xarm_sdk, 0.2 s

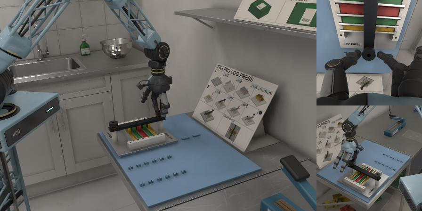R 551 424 920, 0 3 -100, -62 78 2, 45, tips 0 -35 176, 30 124 157, 0 33 178, -30 125 157. Camera 896 -881 1489, -24 90 -37, 97 24 -4
arm.set_servo_cartesian([551.1, 423.9, 919.5, 178.7, 0.8, -141.5])
arm.set_gripper_position(249)
arm.move_thumb(0.0, -35.0, 176.0)
arm.move_index(30.3, 124.4, 157.0)
arm.move_middle(0.0, 32.9, 177.8)
arm.move_ring(-30.3, 124.8, 156.6)

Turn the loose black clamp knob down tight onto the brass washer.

arm.set_servo_cartesian([551.1, 424.1, 919.3, 178.7, 0.8, -117.0])
arm.set_gripper_position(251)
arm.move_thumb(0.0, -34.8, 175.9)
arm.move_index(30.3, 123.7, 157.6)
arm.move_middle(0.0, 33.0, 177.8)
arm.move_ring(-30.3, 124.1, 156.7)
